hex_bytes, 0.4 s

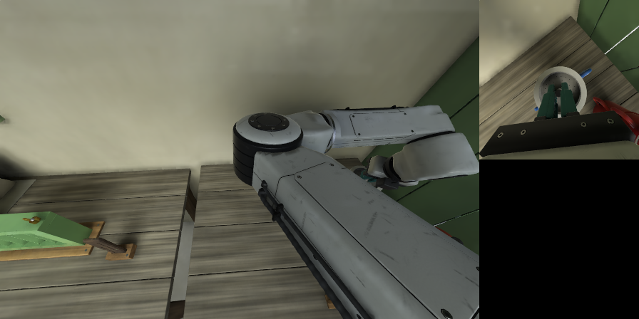R 408 423 285, 19 89 43, 91 0 -41, 12. Base. Head -10 50. Camera 653, 0 77 64, 100 0 0

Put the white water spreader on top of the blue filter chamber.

7BA7FD88F800800800FFF800800800800800
